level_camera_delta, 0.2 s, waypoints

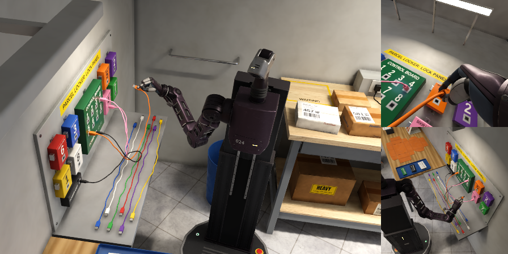R -172 997 1647, -94 13 -31, -13 -99 -4, 0, tips -1 31 103, 15 43 105, 5 38 52, -8 36 47, -18 35 43. Base. Camera 2152, 5 59 80, 100 -8 0

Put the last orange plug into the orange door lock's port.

R477489499494488509500t513516496i502487494m500500500r500499500l501499501 B500500500
